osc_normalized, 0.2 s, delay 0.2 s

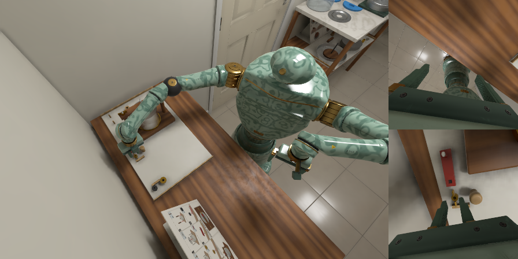R 635 -518 58, 15 -6 -99, -93 33 -16, 28. L 399 139 213, -1 0 -100, 1 -100 0, 110. Base. Camera 812 -31 1004, -42 -26 -87, -50 87 -2

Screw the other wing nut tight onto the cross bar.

[-0.001, 0.000, -0.056, 0.000, 0.000, 0.000, 0.50, 0.000, 0.000, 0.000, 0.000, 0.000, 0.000, -1.00, 0.000, 0.000, 0.000]
